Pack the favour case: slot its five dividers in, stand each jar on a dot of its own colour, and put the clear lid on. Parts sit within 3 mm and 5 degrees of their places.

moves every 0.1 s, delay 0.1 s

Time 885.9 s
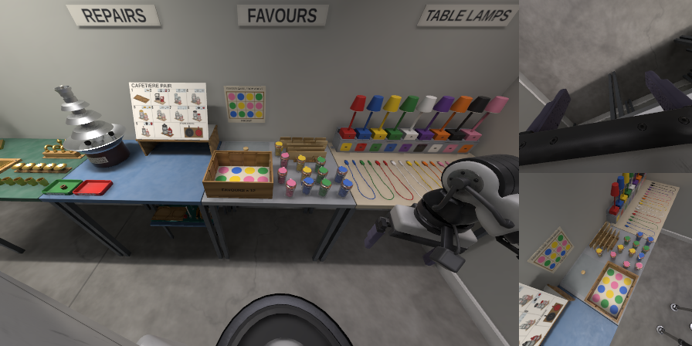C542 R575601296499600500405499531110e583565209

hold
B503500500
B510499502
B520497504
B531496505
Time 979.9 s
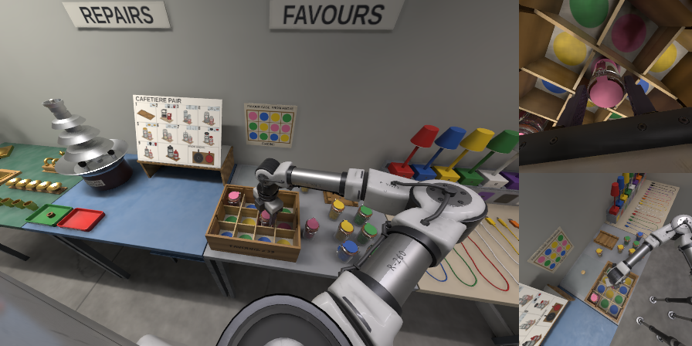C542 R504645347500600499559499420054e577564298

R501477500
R503463503501497500500
R506458506500494500500e503486491
R512467513500488500500e503492493
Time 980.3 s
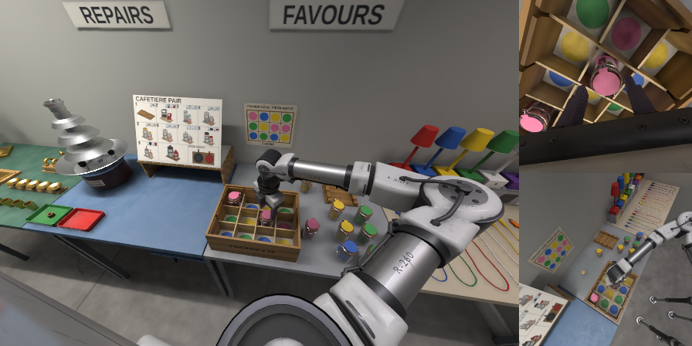C542 R505632349500600499562500422054e577559296

R518482519500483500503
R522495523500480500500
R523500523500480500504
R522502523500480500500
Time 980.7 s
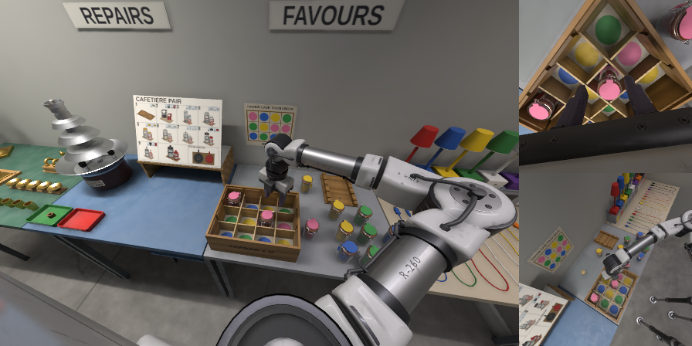C542 R513628357499600499580500440054e578560295

R522503523500480500500
R522503523500479500500
R522503522500479500500
R521502522500480500500
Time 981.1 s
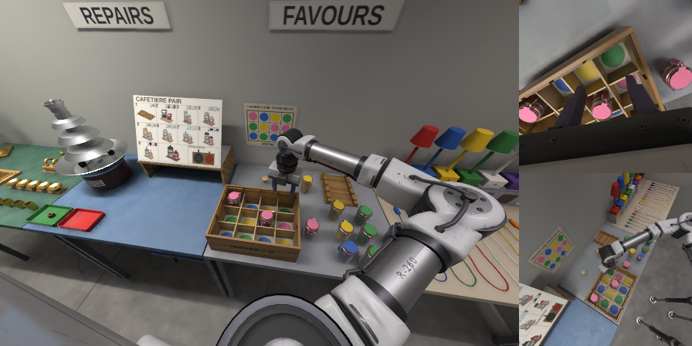C542 R521629366499600499594500465058e578563296

R521502523501480500500
R522502523501479500503
R522502522500479500500
R522502522500480500500
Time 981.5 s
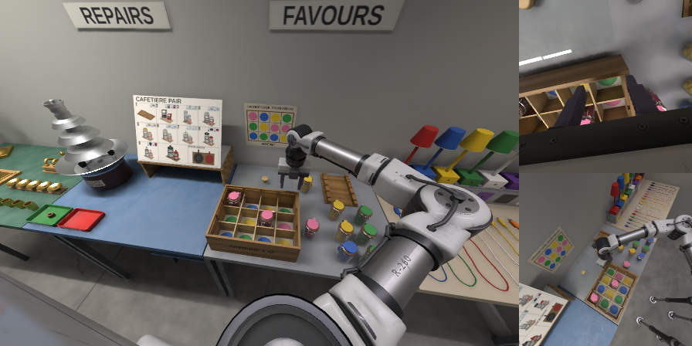C542 R530630375499600499600501493058e577566298

R522503523500480500505
R522503523501480500500
R522502523501479499500
R522502523501479499500
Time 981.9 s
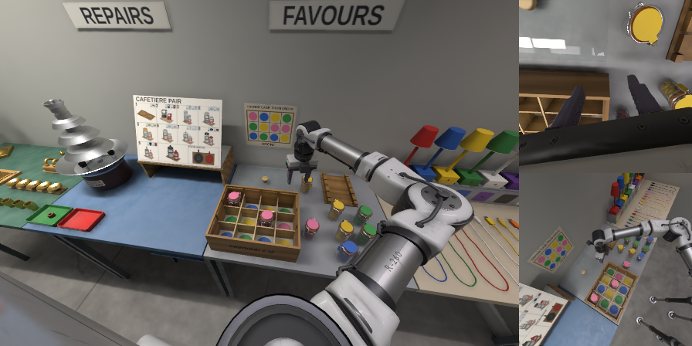C542 R539631384499600499598501521063e575568301

R522503524500480500500
R524506525500482500500
R525508527500484500500
R523509524501489500500
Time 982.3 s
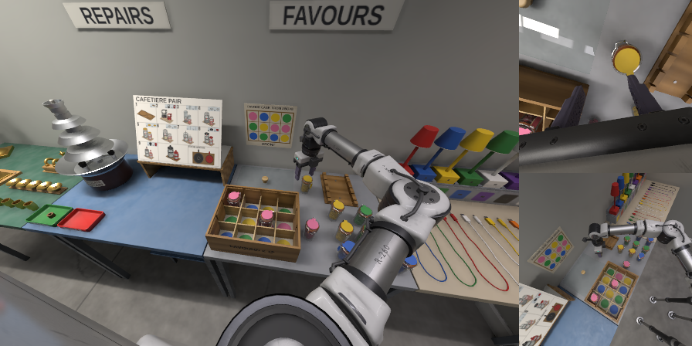C542 R548633394499600499589501545063e571571307

R518510519501494500500
R511507510
hold
hold
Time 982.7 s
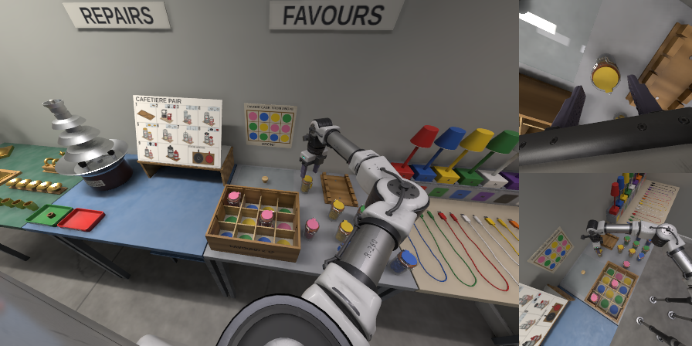C542 R553636399499600500587501550063e569573310

hold
hold
R499507501
R499514501
R499521500
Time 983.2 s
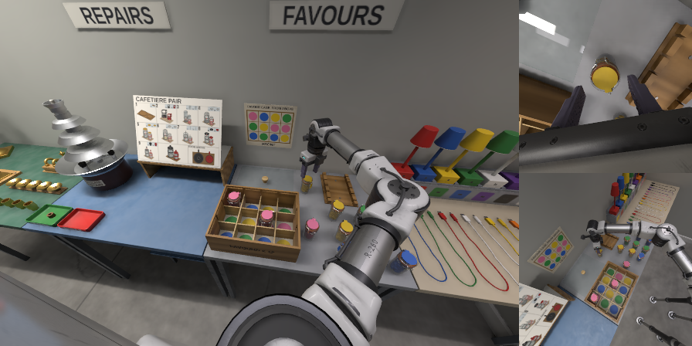C542 R553637399499600500587501549063e569575310

R500523500
R500521499500499499500
R500516500
R499509500500500500500
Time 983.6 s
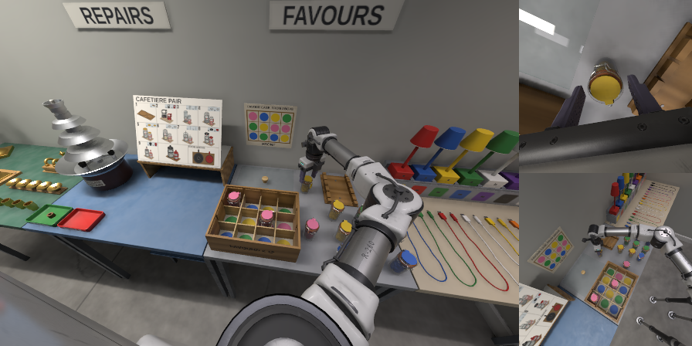C542 R553646399500600500587500550063e568578310

R500503500
hold
R500499500500500500476
R500500500
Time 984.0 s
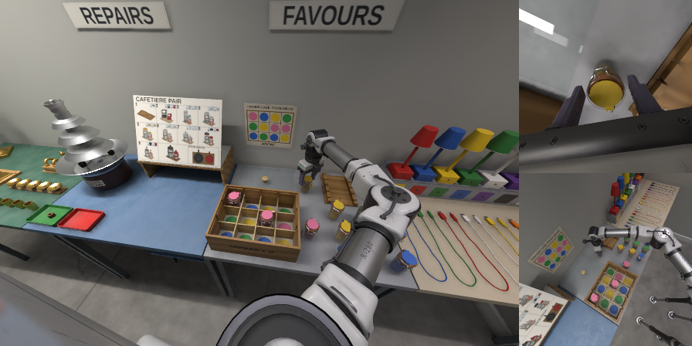C542 R553647399500600500587500550063e568579311

hold
hold
hold
hold
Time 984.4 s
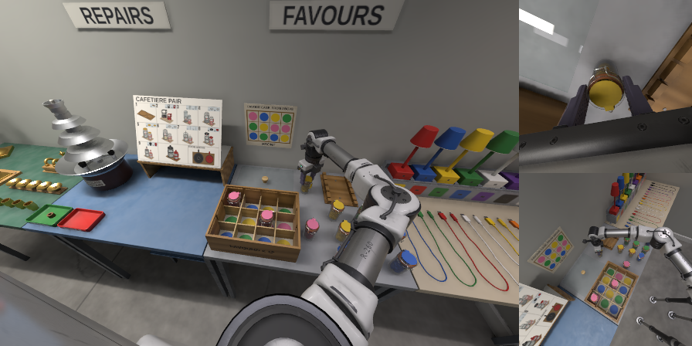C542 R553647399500600500587501550049e568579311

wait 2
R500489500
R500477500
R500461500
R499452500
R497445498500503500500
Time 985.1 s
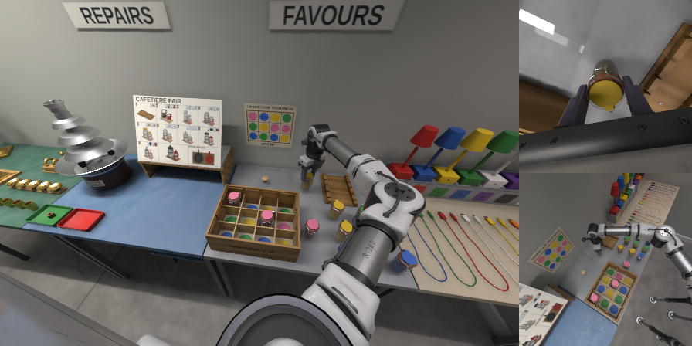C542 R553637399500600500587500550049e569572310

R491445494500506500500
R483455487500512500500
R475469482500517500500
R471484478499520500500
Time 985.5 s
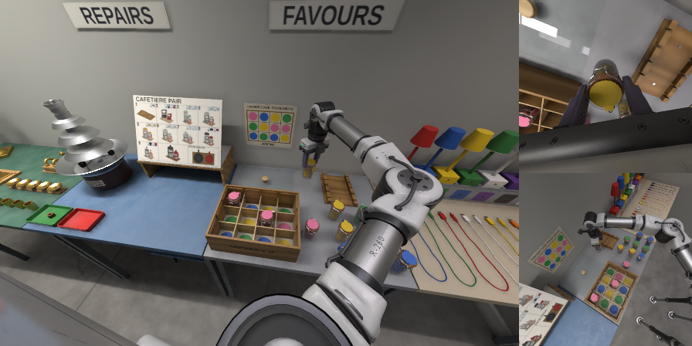C542 R548617396500600500592500539049e569562307

R469493478499520501500e506494491
R469498478500520501500e506497492
R470500478500521500500
R470500478500521500500
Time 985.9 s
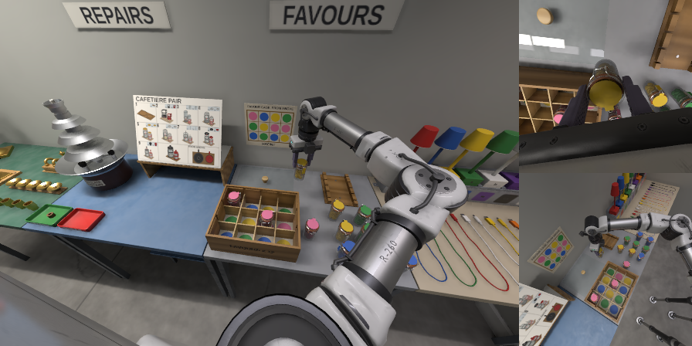C542 R536614387499600500599501512049e572559303

R470500478499521500500
R469500478499520500500
R469500479500520500500
R469500478500521501500
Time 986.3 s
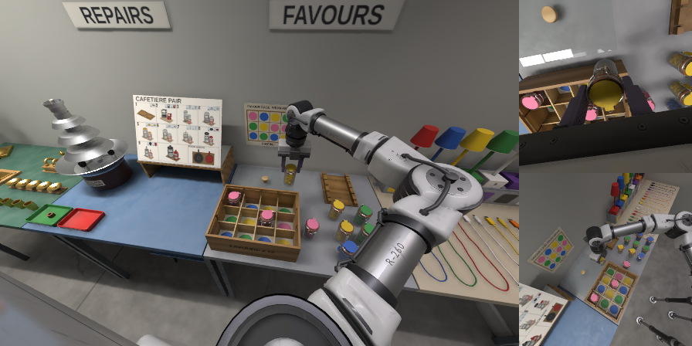C542 R524614378500600499599500484049e572556302

R470499478500521501500
R470499478500521500500
R470500478500521500500
R470500478499521500500
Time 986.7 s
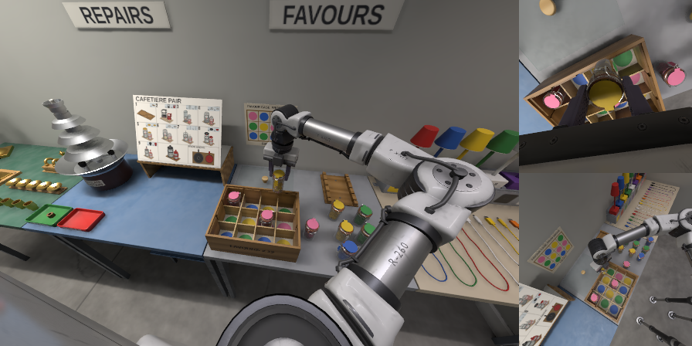C542 R512614369500600500590500456049e571552301

R470500479499520500500
R469500479500520500500
R469500478500520500500e495501507
R468501477500519501500e496509510
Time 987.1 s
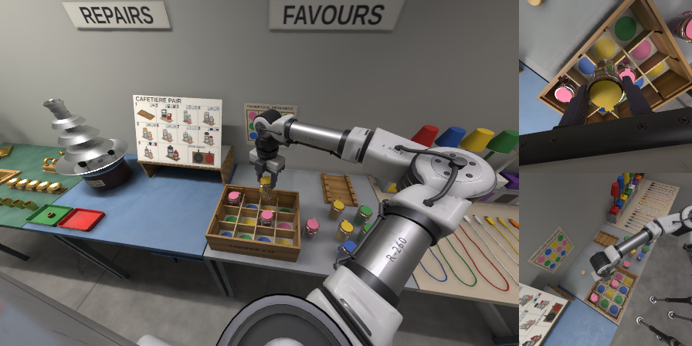C542 R500614361500600500574500433049e568549303

R467504476500516501500e494507511
R471505479500510500500e491500510
R478505484500505500500
R488503491
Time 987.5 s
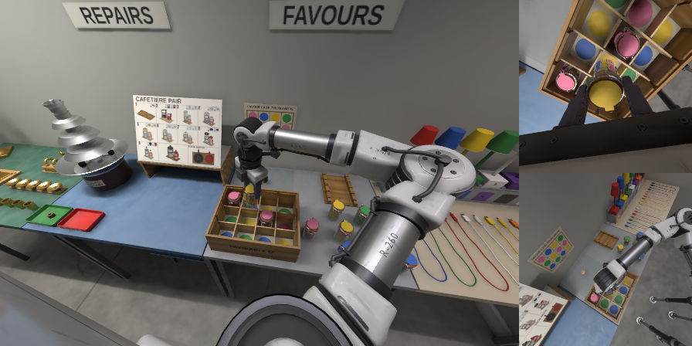C542 R488615352500600500560500420049e566550307

hold
hold
hold
R499510500
R499522499499500500500
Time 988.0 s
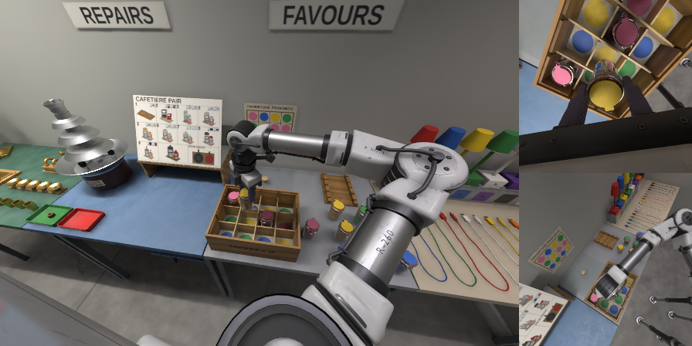C542 R486616350499600500560500420049e565551307

R499535499
R499540500
R500542500
R500540500
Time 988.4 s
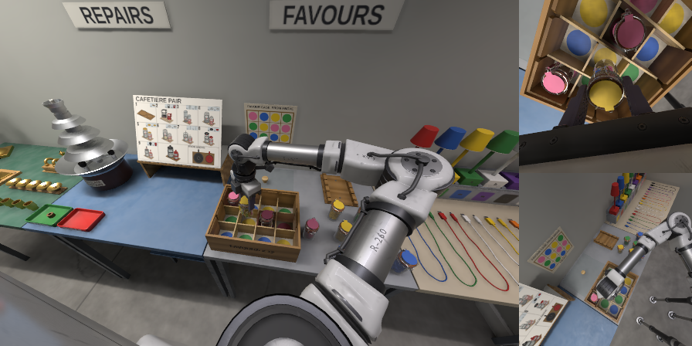C542 R485630350499600498560499420049e565557310

R500533500
R500524500
R500515500
R500510500500500500510
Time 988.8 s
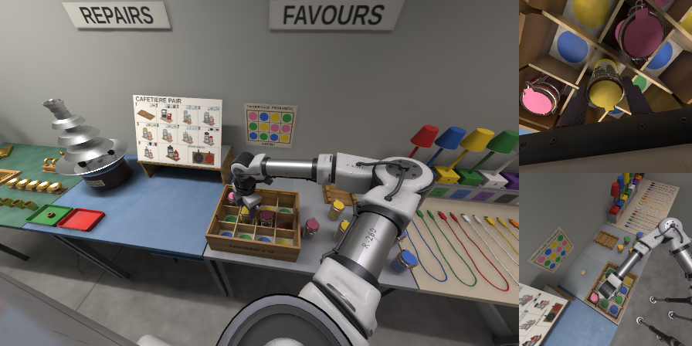C542 R485643350499600498560499420049e565563312

R500506500500500500505
hold
hold
hold
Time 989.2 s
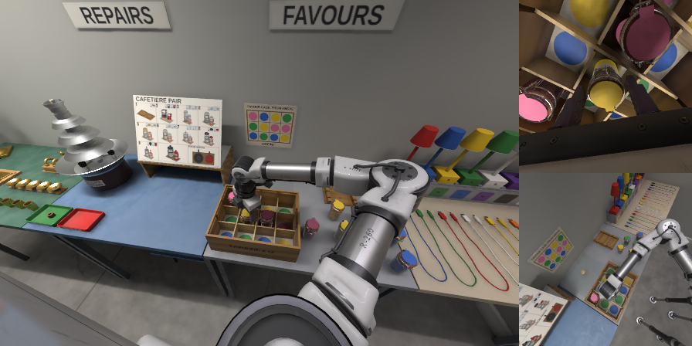C542 R485645350499600499560499420054e565563312

hold
R500490500
R501478500
R503465499500499500500
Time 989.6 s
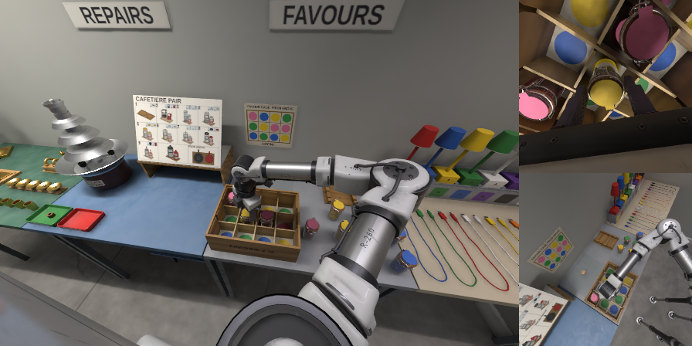C542 R485641350499600499560499420054e565561311

R508460498500497500500
R523467496500493500500e517488477
R540479494500489500503e527497467
R552492493500487500500
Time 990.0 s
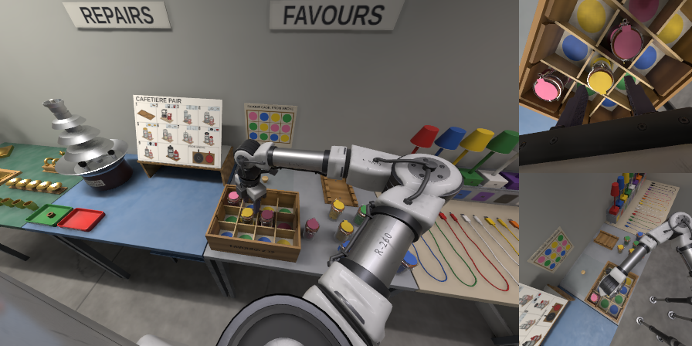C542 R494628349499600499566500425054e571556303

R555500492500486500504
R555504491500485500500
R555504491500485500500
R555503491500485500500
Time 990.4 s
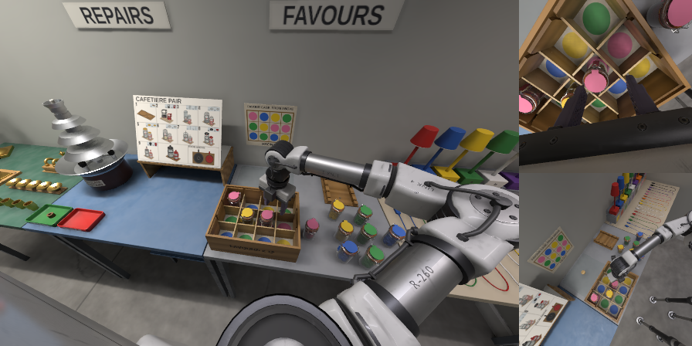C542 R516629345499600499580501440058e583559285

R555503492500485499503
R556503492500485499500
R556503491500485500500
R556503491500485500500
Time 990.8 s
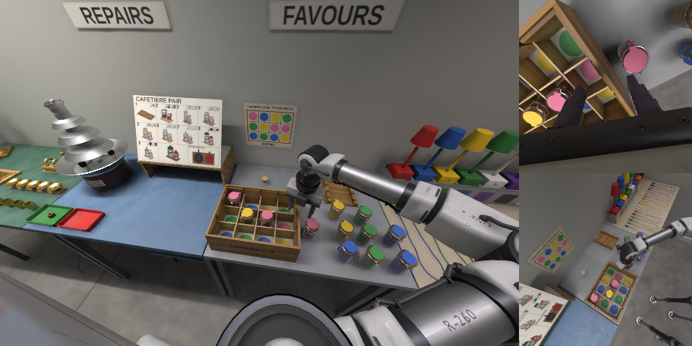C542 R538630342499600499591501458061e589561268

R555503492500485500503
R554503492500485499500
R554504491500485500500e505512469
R551506492500488500500
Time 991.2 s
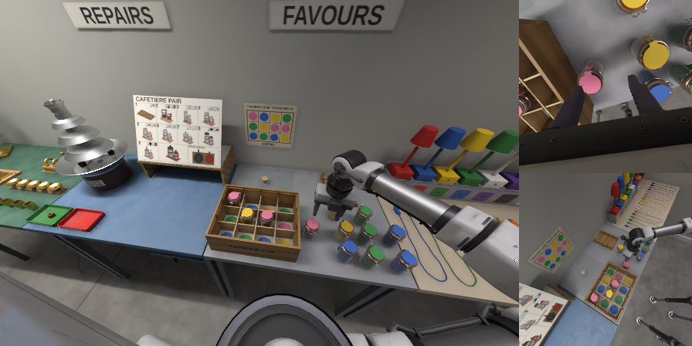C542 R560631339499600500597501477064e592565254

R545509493500491500500
R535510495500495499500
R525509496
R513505498
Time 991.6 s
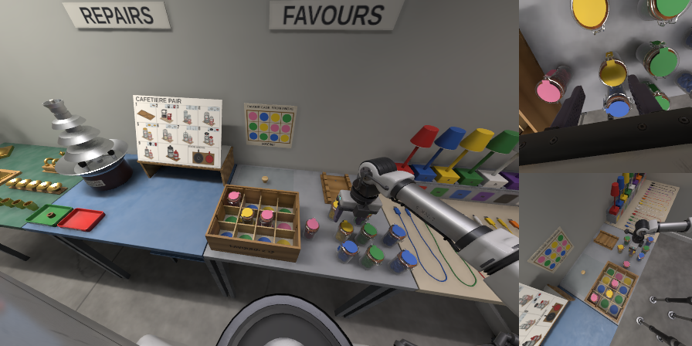C542 R575635337499600500599501486064e593568248

hold
hold
hold
hold
